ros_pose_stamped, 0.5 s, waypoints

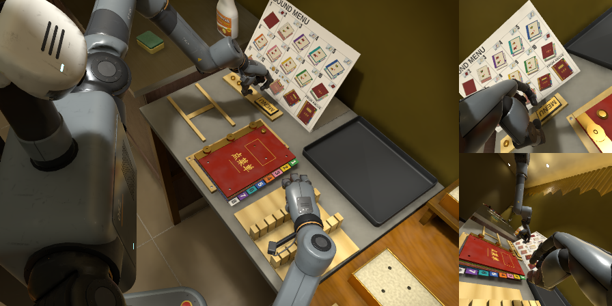R 482 136 153, 5 64 -77, 5 77 64, 12, tips 17 32 123, 25 61 125, 6 61 124, -14 61 121. L 471 563 110, -1 -1 -100, -89 -45 1, 15, tips 17 -25 107, 26 -68 109, 6 -44 74, -13 -40 66. Base. Camera 261 -395 1042, 8 61 -79, 99 -13 -1
right_pose: {position: {x: 0.4821, y: 0.1362, z: 0.1527}, orientation: {x: 0.031, y: 0.940, z: 0.340, w: 0.014}}
right_gripper: {position: 0.0122}
right_thumb: {thumb_x: 0.0168, thumb_y: 0.0324, thumb_z: 0.1232}
right_index: {index_x: 0.0248, index_y: 0.0612, index_z: 0.1248}
right_middle: {middle_x: 0.0056, middle_y: 0.0610, middle_z: 0.1244}
right_ring: {ring_x: -0.0139, ring_y: 0.0614, ring_z: 0.1208}
left_pose: {position: {x: 0.4714, y: 0.5626, z: 0.1099}, orientation: {x: 0.851, y: -0.525, z: -0.001, w: 0.008}}
left_gripper: {position: 0.0150}
left_thumb: {thumb_x: 0.0174, thumb_y: -0.0246, thumb_z: 0.1074}
left_index: {index_x: 0.0259, index_y: -0.0680, index_z: 0.1095}
left_middle: {middle_x: 0.0056, middle_y: -0.0442, middle_z: 0.0743}
left_ring: {ring_x: -0.0131, ring_y: -0.0404, ring_z: 0.0662}
base: {forward: 0.0000, left: 0.0000, turn_left: 0.000}

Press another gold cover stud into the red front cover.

right_pose: {position: {x: 0.4823, y: 0.1369, z: 0.1525}, orientation: {x: 0.031, y: 0.940, z: 0.340, w: 0.014}}
right_gripper: {position: 0.0121}
right_thumb: {thumb_x: 0.0169, thumb_y: 0.0323, thumb_z: 0.1232}
right_index: {index_x: 0.0246, index_y: 0.0618, index_z: 0.1247}
right_middle: {middle_x: 0.0056, middle_y: 0.0603, middle_z: 0.1244}
right_ring: {ring_x: -0.0134, ring_y: 0.0607, ring_z: 0.1207}
left_pose: {position: {x: 0.4578, y: 0.6844, z: 0.0425}, orientation: {x: 0.853, y: -0.522, z: -0.003, w: 0.002}}
left_thumb: {thumb_x: 0.0174, thumb_y: -0.0243, thumb_z: 0.1076}
left_index: {index_x: 0.0261, index_y: -0.0680, index_z: 0.1095}
left_middle: {middle_x: 0.0056, middle_y: -0.0442, middle_z: 0.0745}
left_ring: {ring_x: -0.0132, ring_y: -0.0405, ring_z: 0.0664}
